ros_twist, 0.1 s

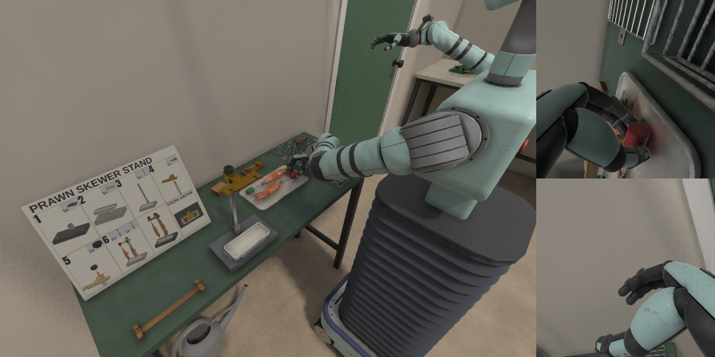R 448 -328 470, 20 93 -31, 98 -21 0, 49, tips 13 8 105, 20 71 105, 5 70 105. L 516 73 20, 0 53 -85, -100 0 0, 20, tips 13 -21 105, 20 -53 106, 6 -54 105. Base. Camera -70 770 727, 57 -53 -63, -69 -72 -2

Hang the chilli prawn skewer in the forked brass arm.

right_twist: {linear: {x: 0.002, y: -0.003, z: -0.002}, angular: {x: 0.00, y: 0.00, z: 0.00}}
right_gripper: {position: 0.050}
right_thumb: {thumb_x: 0.000, thumb_y: 0.000, thumb_z: 0.000}
right_index: {index_x: 0.000, index_y: 0.000, index_z: 0.000}
right_middle: {middle_x: 0.000, middle_y: 0.000, middle_z: 0.000}
left_twist: {linear: {x: -0.005, y: -0.009, z: 0.100}, angular: {x: -0.50, y: 0.05, z: 0.00}}
left_gripper: {position: 0.004}
left_thumb: {thumb_x: -0.001, thumb_y: -0.044, thumb_z: -0.009}
left_index: {index_x: 0.003, index_y: -0.029, index_z: -0.009}
left_middle: {middle_x: 0.001, middle_y: 0.012, middle_z: 0.004}
cmd_vel: {linear: {x: 0.000, y: 0.000}, angular: {z: 0.00}}
